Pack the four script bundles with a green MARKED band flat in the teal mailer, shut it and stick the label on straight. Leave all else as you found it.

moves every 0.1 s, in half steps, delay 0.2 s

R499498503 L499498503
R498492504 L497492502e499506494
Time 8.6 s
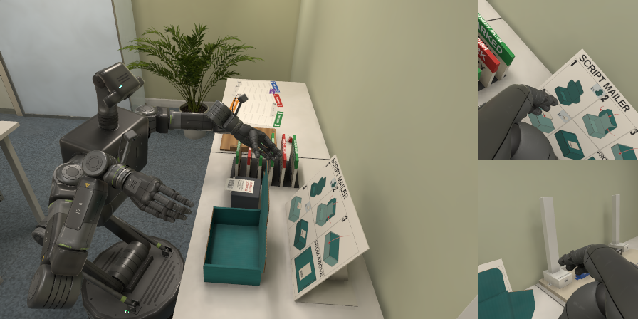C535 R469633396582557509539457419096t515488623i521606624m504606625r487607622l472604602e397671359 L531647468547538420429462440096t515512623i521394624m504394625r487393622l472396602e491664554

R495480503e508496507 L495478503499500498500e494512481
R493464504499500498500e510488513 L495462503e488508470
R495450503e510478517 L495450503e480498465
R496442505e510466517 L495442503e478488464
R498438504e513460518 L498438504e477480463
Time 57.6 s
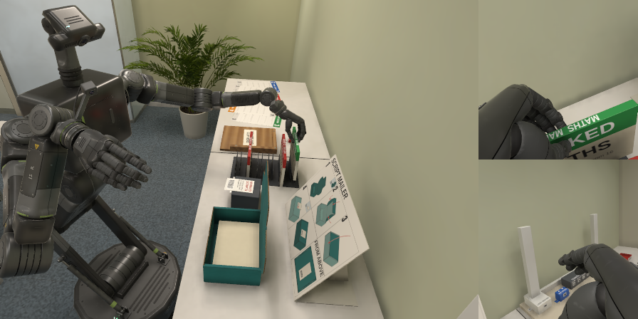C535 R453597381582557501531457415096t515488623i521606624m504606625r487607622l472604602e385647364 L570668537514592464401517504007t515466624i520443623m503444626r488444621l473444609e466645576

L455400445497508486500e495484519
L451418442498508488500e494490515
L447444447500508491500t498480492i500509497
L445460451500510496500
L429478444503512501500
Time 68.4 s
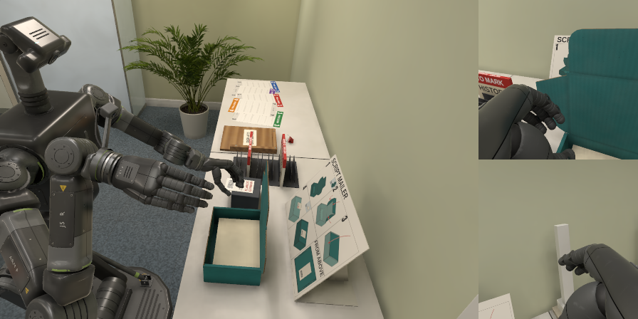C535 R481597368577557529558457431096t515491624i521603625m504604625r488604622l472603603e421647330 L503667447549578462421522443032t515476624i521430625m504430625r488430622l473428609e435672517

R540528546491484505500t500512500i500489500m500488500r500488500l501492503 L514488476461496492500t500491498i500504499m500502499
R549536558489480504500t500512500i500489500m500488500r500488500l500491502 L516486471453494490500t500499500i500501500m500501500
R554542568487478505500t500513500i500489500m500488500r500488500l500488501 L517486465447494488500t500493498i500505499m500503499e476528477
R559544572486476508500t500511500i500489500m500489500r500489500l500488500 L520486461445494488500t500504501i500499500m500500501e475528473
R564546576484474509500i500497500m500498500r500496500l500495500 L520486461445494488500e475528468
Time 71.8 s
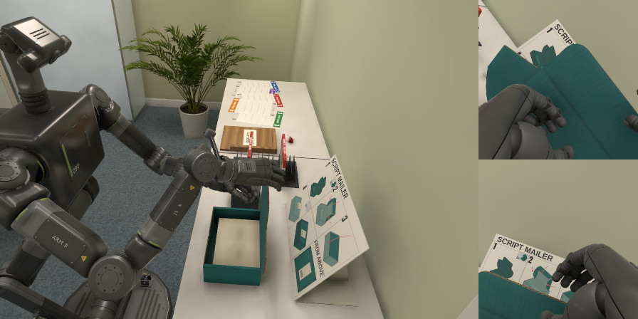C535 R524637420541582540590458495040t515520624i521574625m504574625r488575622l472577609e436654356 L516660428564518425427482434025t515473624i521434626m504433625r488433622l473430609e428682505

R479524503e485516490 L513500499
R461510504 L500504500
R446506505 L491512500
R440510504 L489518501
R441516506499500498500i500497500 L492522502i500497500m500499501
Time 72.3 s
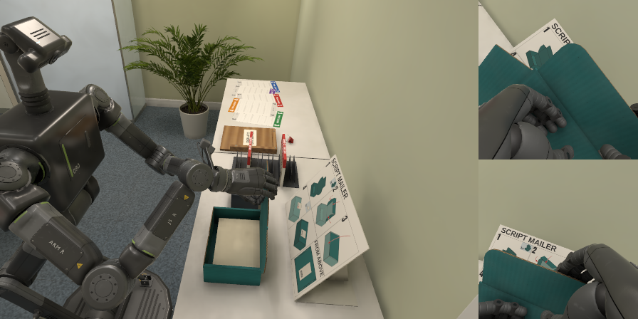C535 R518643420541582540590457495041t515520624i521577625m504575625r488575622l473577609e432659353 L519661428564518425427482434023t515473624i521436625m504434625r488433622l473430609e428681504

R446522505500500496500m500498500 L497524502e492506507
R447530504500500491500i500495500m500497500 L498526501i500493501m500496501e494504506
R452536504499500489500i500495500m500496500r500497499 L501526502i500491501m500495501
R456542504500500491500m500495500 L503530501i501490502
R465544504500500496500i500496499r500495499 L504534502i501490502m499495502
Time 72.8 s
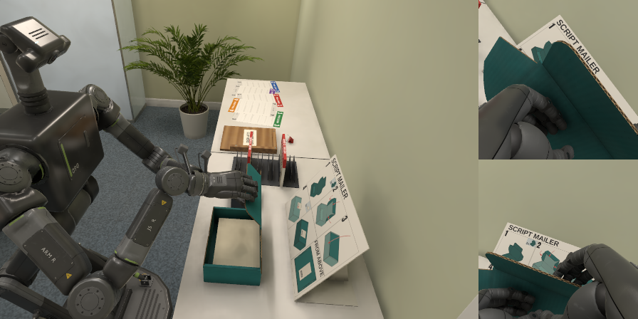C535 R505648421546579539587452495042t515520624i521575626m504577626r487578622l473577609e424666349 L517666428564518425427482434021t515473624i521438624m504435624r488433622l473430609e425683505

R475546505499500498500m500494499r500494499 L504534502i501489503
R486544503500500496500i500501500m500493498r500493499 L506530503i500488503
R495544503500500496500i500503500m500493498r500492499 L498524508i500488503m500497501
R504540502500500496500r500492499 L476522518i500489502m500501500e479510523
R512532500500500496500m500501500r500492499 L452516536m501502499e466516545
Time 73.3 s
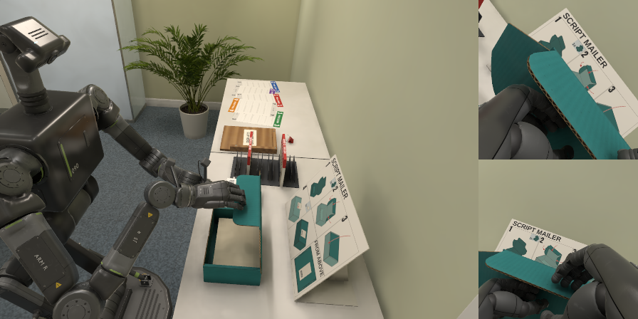C535 R500657421551576539584446495038t515520624i521573625m504572625r487578622l473577609e415674347 L517673428564518425427482434026t515473624i521433626m503431626r488433622l473430609e422686505

R517528502m500503500r500494500 L435512555i500497500e452518562
R519522501500500496500m500503501 L433502568i500506499m500501499e448514571
R521518500r500498500 L445496577i500507499e454504577
R516514500499500498500r500500501 L464494562i500506499e466496563
R512508500r500501501 L485496534e483496535
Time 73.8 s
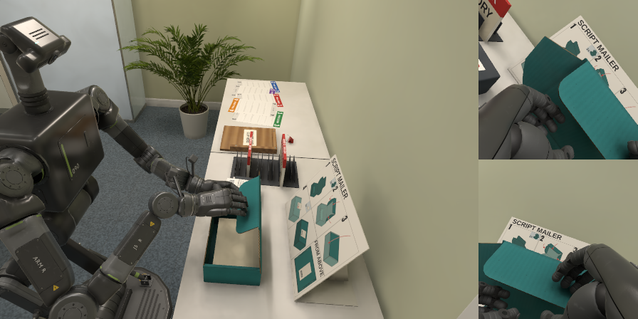C535 R503663421554574539582443495039t515520624i521574625m504574625r488571621l473577609e412676348 L503675441564518425427482434027t515473624i521430626m504433625r488433622l473430609e412689520

Rr499502501
L502500499
Rr499502500
hold
Rr500501500
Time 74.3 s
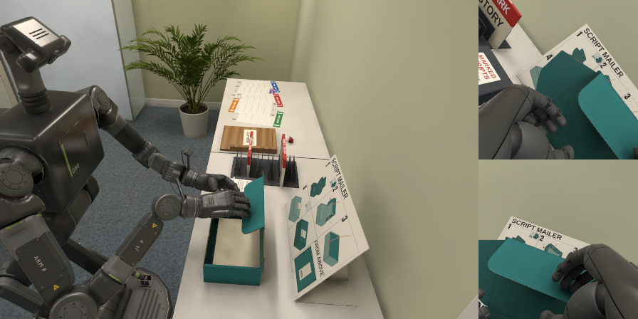C535 R504663421555574539582442495039t515520624i521574625m504574626r487574622l473577609e412676348 L501675445564518425427482434026t515473624i521433625m504433625r488433622l473430609e410688524

hold
L502500499
hold
hold
hold
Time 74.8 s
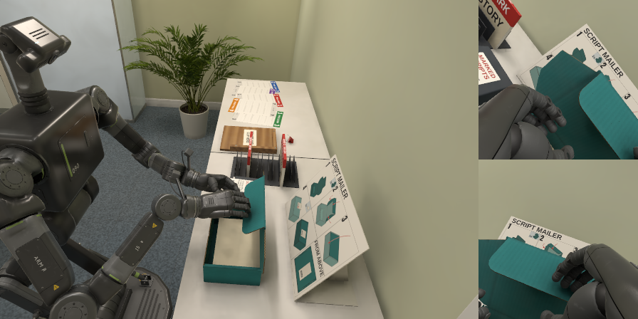C535 R504663421555574539582442495039t515520624i521574625m504574626r488575622l473577609e412676348 L501675445564518425427482434026t515473624i521433625m504433625r488433622l473430609e410688524

R489500501 L502498508500502500500t500502500i500498500m500498500r500497500l500498500
R473498501t500497501i500503501m500504500r499503500l500503500e488502491 L506496515503504501500
R451494498504502500500t500491501i500509501m500509500r499508500l501505500e475508484 L512492530504508500500t500502500
R438490491510504501500t500486500i500514500m500514500r500512500l500511500e461512480 L515488540506514499500
R447496470524508502500t500483500i500516500m500516500r500514500l500513499 L522486554508518498500
R467502445537512504500t500483500i500514500m500517500r500521499l500513496 L526484563511522496500
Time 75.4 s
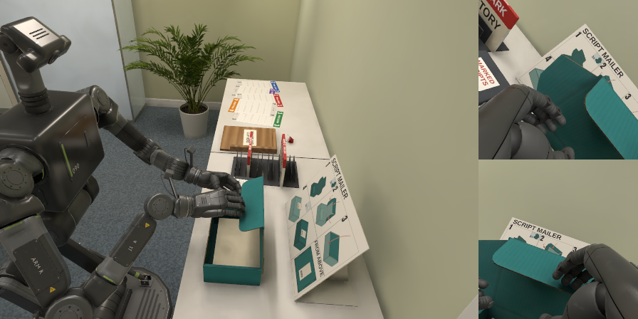C535 R496662420555573540581442493057t515511625i521583626m504583626r487585622l473584610e408678346 L503674450560520422424483437030t515476624i521431626m504431625r488430622l473429609e411685531

R481510426549516505500t500483499i500513500m500517500r500527496l500511495 L530486570511524496500
R487510416556518505500t500489498i500509499m500512499r500522496 L532482574511526496500e514414593
R491512411559518503500i500507498r499513496 L533480578511526496500e514404591
R499512413560518505500r499504499l499506497 L533482578512526498500e514396582
R514514419559518506500r500492503l499506497 L533484575512526498500e515394567
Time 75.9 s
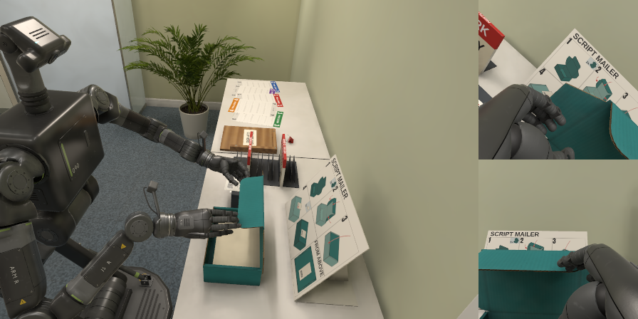C535 R491663404559555559580454462096t515489623i521601626m505606625r488618618l473597606e387683341 L510671466544526414412491453030t515476624i521431626m504431625r488430622l473429609e414667552

R529512426558520504500t500499500r500488504l499506497 L536482567512526498500e522388554
R546514435555518504500r500490503 L543486547511524496500e537394532
R553514443550518504500 L549488525510522497500e552398510
R554512449546516504500 L551492505508518498500
R547512457540514502500 L550494495508514498500
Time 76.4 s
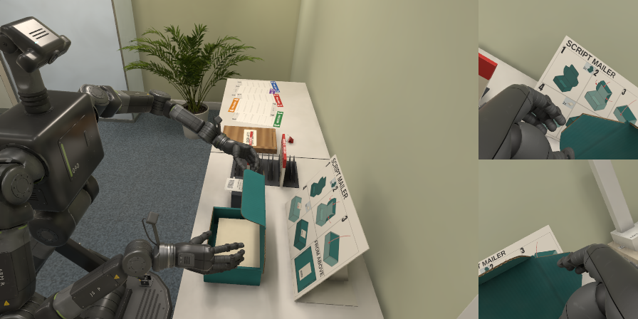C535 R499665388567527569574482435096t515487623i521602625m504606625r488607621l472604602e380688346 L519668480526533409404497472030t515476624i521431626m504431625r488430622l473429609e421642563

R537508468531510501500 L539496487506510499500
R524504477522506502500 L527496487506508499500
R511500487510504501500 L512498493
R503498494 L502498496
R499498498500502500500
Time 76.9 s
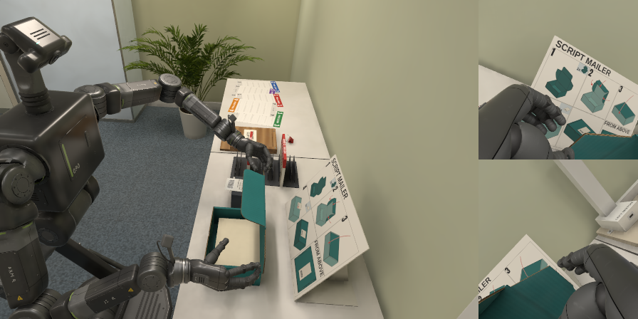C535 R507667380572512568569500428096t515488623i521602625m504606625r488607621l472604602e384691352 L528667478519537409402500480030t515476624i521431626m504431625r488430622l473429609e433626557

hold
hold
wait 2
L496496498
hold
hold
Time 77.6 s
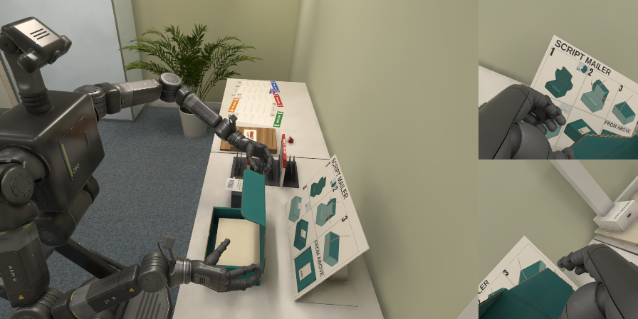C535 R508667380573512568568500427096t515488623i521602625m504606625r488607621l472604602e384691353 L528667478519537409402500480030t515476624i521431626m504431625r488430622l473429609e433626557

hold
R500498500 L498498488
R503498501 L500498475
R506498503 L499498457
R510498506 L500498452t500497500i500503500m500503500r500503500l500503500
R514498508 L497498454t500495500i500505500m500505500r500505500l500505500
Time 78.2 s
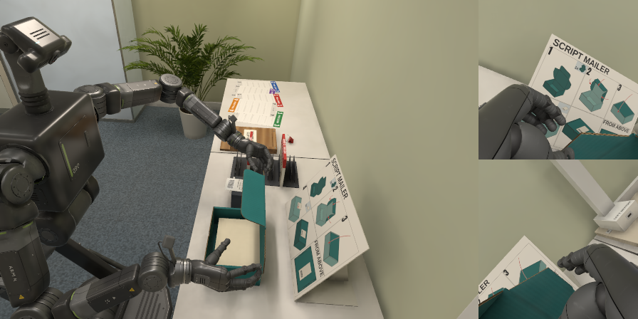C535 R508667380573512568568500427096t515488623i521602625m504606625r488607621l472604602e385691353 L528667475519537409402500480030t515476624i521431626m504431625r488430622l473429609e434629556

R518498511 L496498465t500495500i500506500m500505500r500505500l500505500
R521498513 L495498480t500496500i500506500m500505500r500505500l500505500
R526498513 L498496492t500496500i500506500m500505500r500505500l500505500
R526498513 Lt500496500i500506500m500505500r500505500l500505500
R526498513 L500498500t500496500i500506500m500505500r500505500l500505500
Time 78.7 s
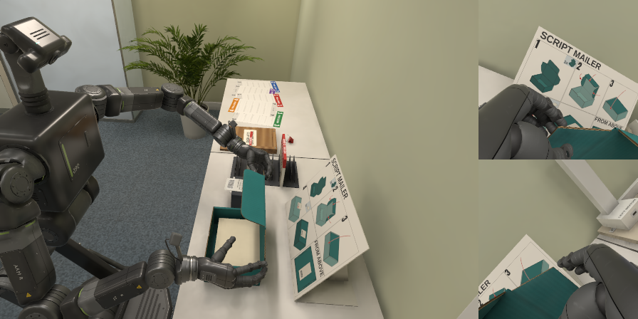C535 R513667383573512568568500427096t515488623i521602625m504606625r488607621l472604602e390691356 L528667467519537409402500480017t515470624i521438626m504437625r488437622l473435609e435636553

R522498511 Lt500496500i500506500m500505500r500505500l500505500
R521498509 Lt500496500i500506500m500505500r500505500l500505500
R516496507 Lt500496500m500505500r500505500l500505500
R513498507 L498496501t500495500i500503499m500505500r500501500l500505500
R509498504 Lt500497499i500504499m500501499r500501499l500506500
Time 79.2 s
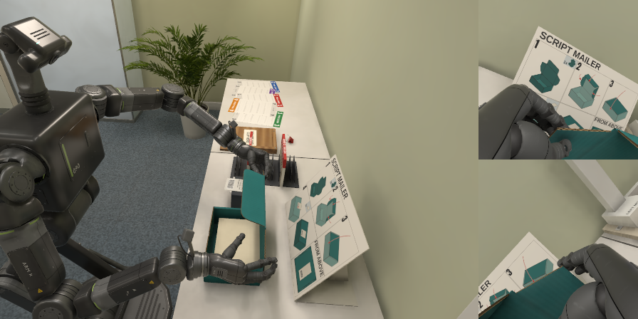C535 R519667386572512568568500427096t515488623i521602625m504606625r488607621l472604602e396691360 L528667467519537409402500480003t515464624i521447626m504445626r488444622l473443609e435636553

R504498502 Lt501492497i499505498m500501498r500502499l500505500
R485496502 L496498498t501486495i499508497m501502498
R467498503e474506491 L492498498500498500500t501486495m501503499
R455498502e463508491 L480498497500492500500t501486495i499508497m500504499r500502499
R452498504i500504498 L469500497500486500500r500503499
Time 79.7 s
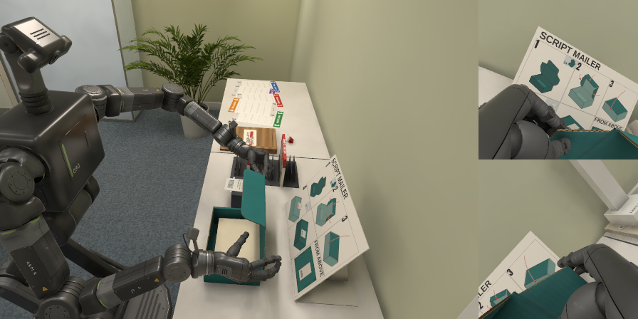C535 R519667387573512568568500427096t515488623i521602625m504606625r488607621l472604602e395691360 L528667467519537409402500480000t515462624i521449626m504447625r487445622l473451609e435636553

R451498507i500505498 L459502496500478500500m500504498
R453500510i500505498 L457504492500470500500t502486495
R456500516i500505498 L458502487500462500500
R460500523 L461500480500458500500t503486495i500506498r501505498
R462500531 L464498472498454501500
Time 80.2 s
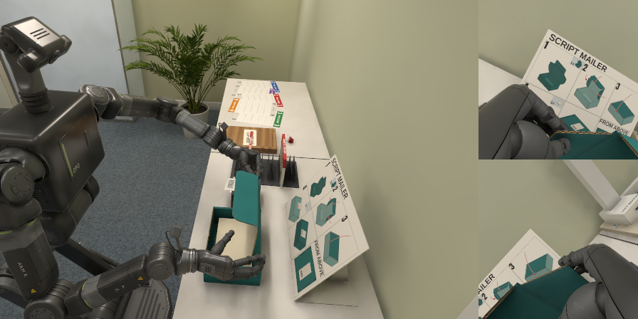C535 R508668389573512568568500427096t515488623i521606624m504606625r488607621l472604602e385694361 L521668467534538414407500464000t514463624i521451625m504447625r487443623l473451609e424656553

R464500539 L465498467497454499500
R469500543i501500500 L466496460497454499500i499508497e506568416
R473500543 L468496456499454498500e514558407
R480500539i501500500e488506520 L473496453500456500500e519550400
R485500534i501500500e494502506 L478498453500458500500i498510496r500501500e519542395
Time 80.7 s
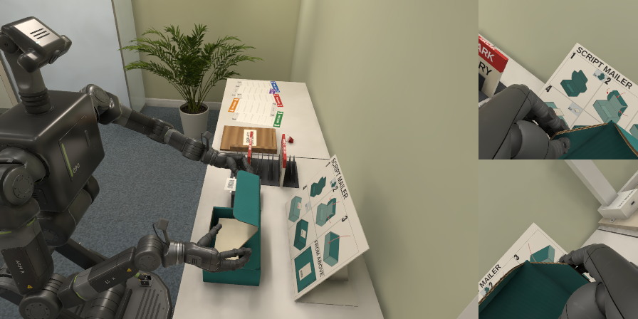C535 R500668397573512568568500427096t515488623i521607624m504606625r488607621l472604602e379697369 L514668462563538433427500431000t515462624i522449626m504447625r488447621l473451609e423674536

R488500527e496500500 L481498454500464500500e517530403
R486504524500498500500i501499500m500498501e493500499 L481502458500470500500
R479508519498494504500 L476506470500480500500
R470514512494490506500 L470514480500488500500
R461520504491486512500i499499500 L463524487i500511496m500501499r500501500
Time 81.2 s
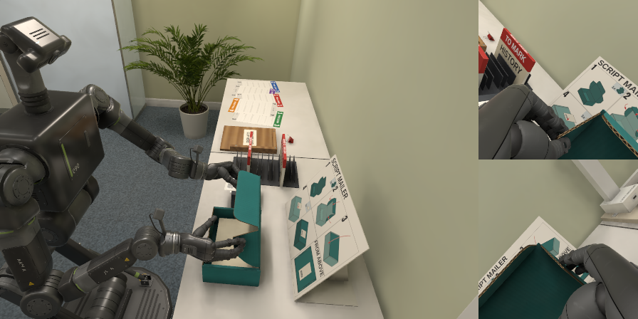C535 R497669404572512568568500427096t515488623i522607624m504607625r488607621l472604602e377698370 L510669454582538456452500412000t516462624i520447626m504448625r488448621l473451609e425681516

R454524496486482515500i499499500 L457532490
R452530493483478519500 L457538492
R454534492482476521500 L458546494e469516515
R460536490482476521500m500501500 L463550496e470514517
R467536491483478519500i499501499 L469548494e473512513
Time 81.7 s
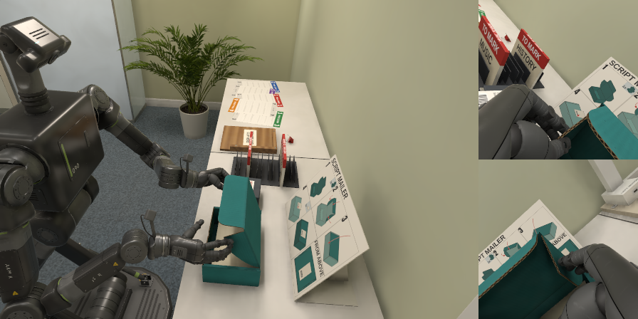C535 R486675404561527575577502437096t515488623i521604625m504606626r488607621l472604602e372692352 L501675454584537460456500410000t516462624i522446627m504448624r488449621l473451609e419686516

R476532495486482515500i499502499 L476544495e476510507
R485524497491486512500i500503498 L484536493e482506505
R492514498i500504498 L492522493
R497506499
Ri501505498 L500506496
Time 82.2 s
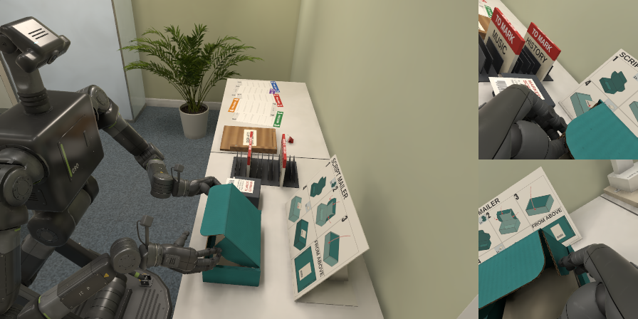C535 R479684402544543579585506448096t515488623i520604625m504607626r488607621l472604602e372683337 L495684454584537460456500410000t516462624i522446627m504448624r488449621l473451609e413688519

Ri501505498 Lt501487496i498513495m500500501r500501500
Ri501506497
hold
hold
hold
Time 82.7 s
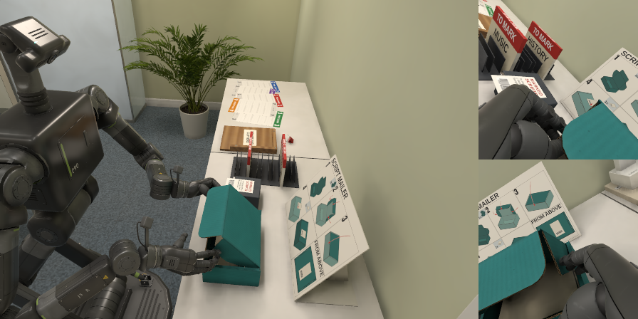C535 R478684402544543579586506449096t515488623i520606624m504607626r488607621l472604602e371683337 L495685454584537460456500410000t516462624i521446627m504448625r488450621l473451609e413688519

R501494490i502505497
R501488477497498499500t500503501i501499500m500497500r500496500l500498501
R504472466491494500500t500508501i501491501m500491499r500491500l500494503
R507454464483490503500t500511501i500487501m500488499r500487500l500492504
R520428470471484505500t500512500i500488500m500488500r500487500
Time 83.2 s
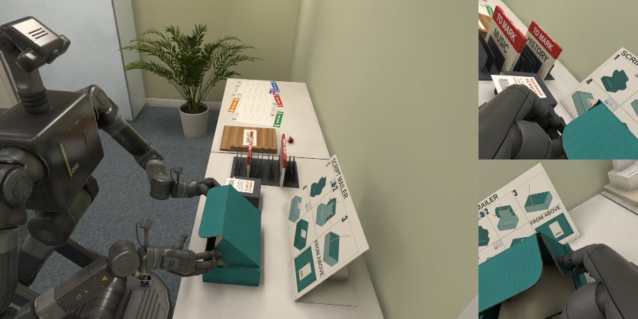C535 R478683399543544579586506449096t515489623i521605625m504605626r488604621l472603603e372679333 L495685454584537459456500410000t516462624i521446627m504448625r488450621l473451609e413688519

R530412481458478507500t500512500i500489500m500487500r500487500l500495502
R535408501452472509500t500503500i500498500m500498500r500494500l500493503
R536416523448470509500t500508500i500494500m500497500r500496500l500492502
R538438559448470509500t500504500m500496500
R541458589449472508500t500506500i500497500m500497500
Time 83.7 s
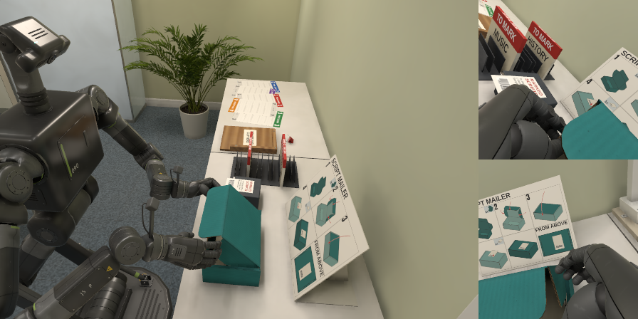C535 R483666395528568568593497464070t515504624i521589625m504589625r488587621l472592608e395661322 L495685454584537460456500410000t516462624i521446627m504448625r488450621l473451609e413688519

R543476604454474508500t500501500i500499500m500499500
R541488601457476506500m500499500e625466588
R531506579468482504500
R520520555478488501500 L501502493
R510530529489494501500m500499500
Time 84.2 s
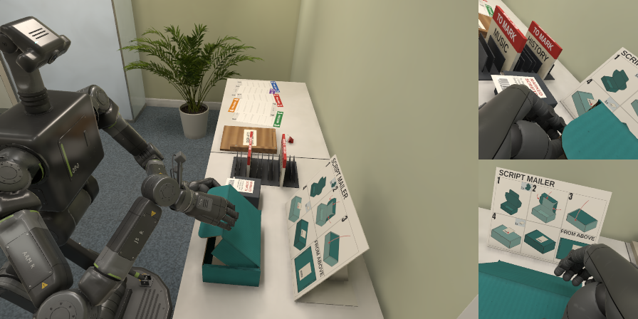C535 R492660415510591540599494488060t515510624i521585625m504586625r488585621l472587609e426654340 L495685454584537459456500410000t516462624i521446627m504448625r488450621l473451609e413688519

R502530512496498500500 Lt500488496i499514495r500501500
R500520500
hold
hold
R500498500
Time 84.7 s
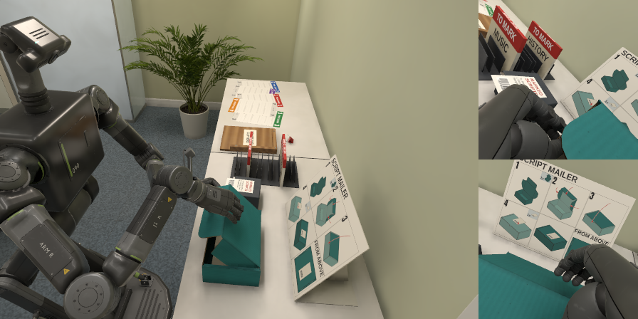C535 R494666420508594533600494492060t515510624i521585625m504584625r488585621l472587609e428656344 L495685454584537459456500410000t515462624i522446627m504448625r488451621l473451609e413688519

hold
hold
hold
R502500499
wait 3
L500498500500500500500
hold
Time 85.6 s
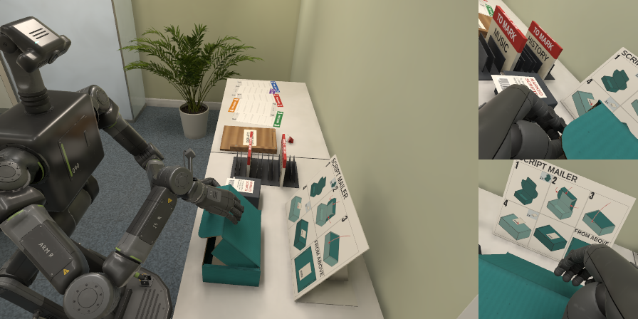C535 R494666420508594534600494492060t515510624i521585625m504584625r488585621l472587609e428656344 L495685454584537459456500410000t515462624i522446627m504448625r488451621l473451609e413688519

hold
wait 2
L498498501500500500500
hold
L499498498i498515494
hold
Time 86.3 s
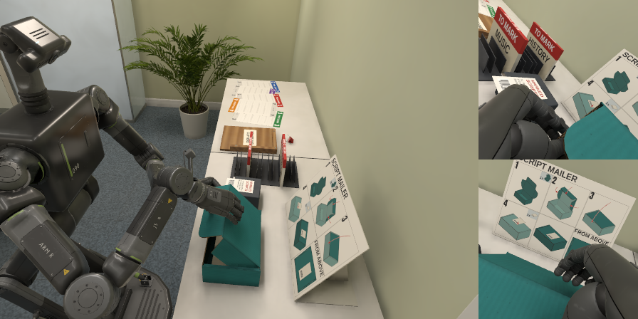C535 R494666420508594534600494492060t515510624i521585625m504584625r488585621l472587609e428656344 L495685455584537461458500409000t515462624i521447626m504448625r488451621l473451609e413688519

L498500497t501490497i499511496
R498500501 L498502492501504502500t501497499i500503499
R498504501501500502500 L499504487501506502500t500501500i501499500m500499500r500499500l500499500
R498506501 Lt500501500i500499500m500498500r500498500l500498500
R498506501500502504500 L501502493t500502500i500499500m500497500r500497500l500497500
R498504501 L500498496t500502500i500499500m500497500r500497500l500497500
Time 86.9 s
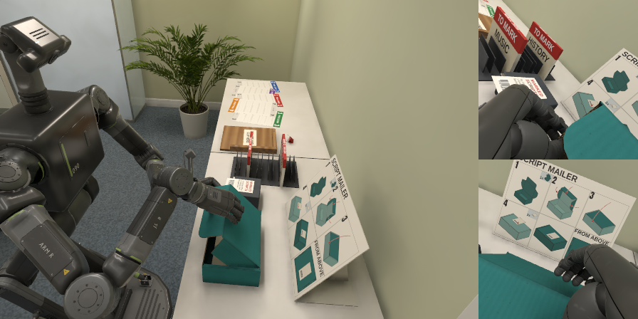C535 R494666420507594534600495492060t515510624i521585625m504584625r488585621l472587609e428656344 L495685454583537459456500410003t515464625i521445627m504447625r488450621l473450609e413688519

L497496499t500505500i500492500m500494500r500493500l500495500
R496504500 L484498509t500510500i500487498m500489500r500489500l499486500
R493508499 L467500523t500508500i499486498l500489500
R493516499 L447498548t500503500i500493498r500491501l500493500e464498555
R494524501501500497500t499500500 L435494569502502499500i500501500l500494500e455490578
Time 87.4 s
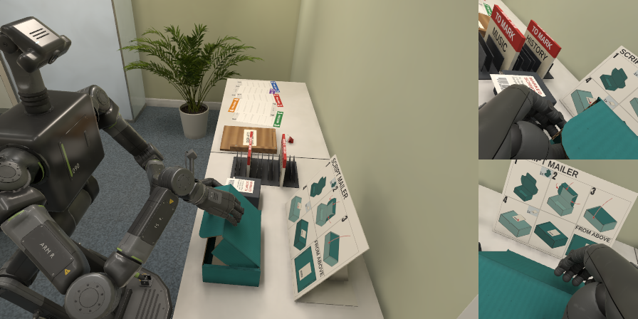C535 R494668420506594534600497491060t515510624i521585625m504584625r488585621l472587609e428657345 L493685454583538459455500410021t515471625i521434626m504437625r488440621l472439609e411689520

R495528503499500487500 L444496575514506492500i500504500e457478591
R497530502497500479500t499500500 L461502570528510484500r500499500e464468591
R498532501498500476500 L483508555540514477500i500502500e477462582
R500534500499500478500 L497512543547516473500e486460568
R500534500498500480500t500501500 L504516535551518471500e491460558
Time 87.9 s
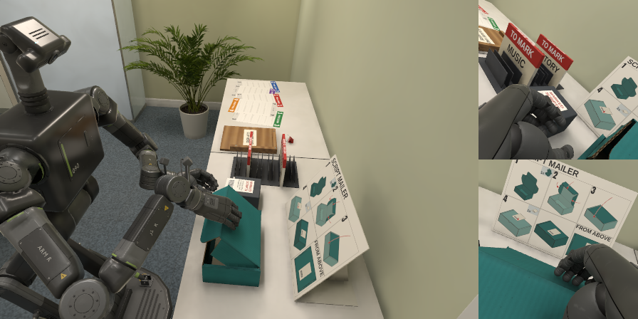C535 R493673420515593533599487492061t515508624i521585625m504584625r488585621l472587609e423662343 L481685470583537459452514414024t515472625i521433625m504434625r488433622l473431609e402683541

R499534498498500480500r500499501 L505516534551518473500e494458554
R499534498499500482500 L504516535551518473500e495458549
R497532499499500482500t500502500 L504516535551518473500e496458546
R496528500499500482500 L504516535551518471500
R493528499498500480500r500500499 L506516536551518471500
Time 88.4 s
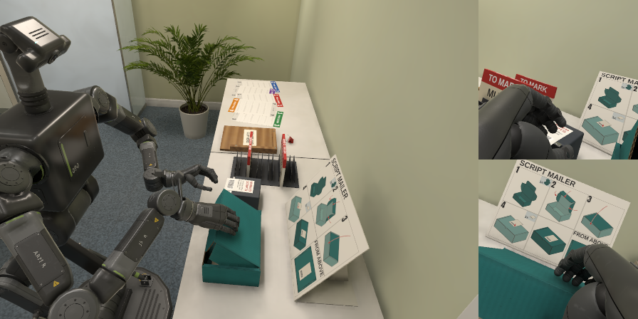C535 R493681420529590532596472492062t515508624i521585625m504584625r488585622l472587609e416667341 L482689479586534462449558437024t515472625i521434625m504434625r488433622l473431609e401673554

R491526500497500479500t500503500 L506516536549518472500
R488526500497500479500 L505514534550518474500
R488524500499500478500t500503500 L504514535550518474500
R488522500500500479500r499500500 L504516535550518474500
R493516499t499503501 L505516534548518475500
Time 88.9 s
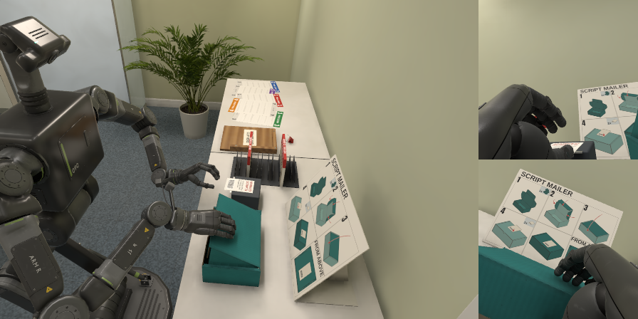C535 R491687420544585530590456493061t515509624i521585625m504585625r488585621l472587609e407674340 L483693487588530463459588476024t515472625i521434625m504434625r488433622l473431609e400664562

L505512529544516475500
Rr500498500 L503510521533512481500
L503506514521508488500
Rt500503500i500498500r501499500l500495500 L501504506511504496500
Rt501507499i500496500m500498500r501499500l500494500
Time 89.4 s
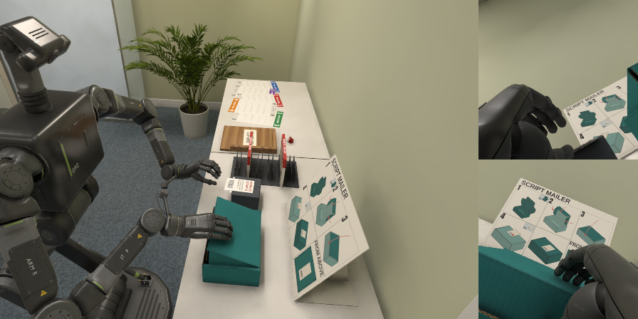C535 R490689421550581531586450493061t515509625i521585625m504585625r487586621l472587609e404676340 L484696495588527461477596514024t515472625i521434625m504434625r488433622l473431609e400658565

hold
Ri500497500m500497500l500498500
Rt500507500i500497500m500496500l500498500 L502498499
Ri500497500l500498500
Rt500505500i500499500
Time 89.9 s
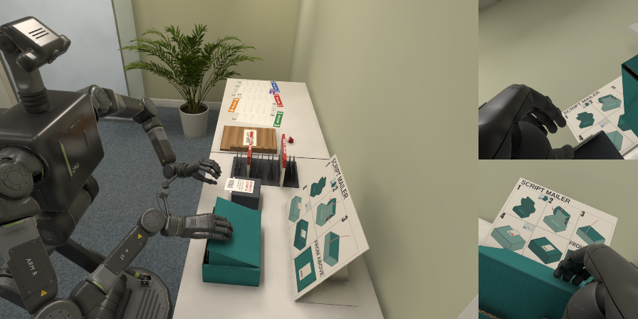C535 R490689421550581530586450493057t515511624i521581625m504584625r488586621l473581609e404676340 L484696495588527461478596517024t515472625i521434625m504434625r488433622l473431609e400658565

Rt500504500m500497500 L503498498
Rt500503500i500501500
Rt500502500m500498500 L503498498
R502500499500500500500
Rt500502500
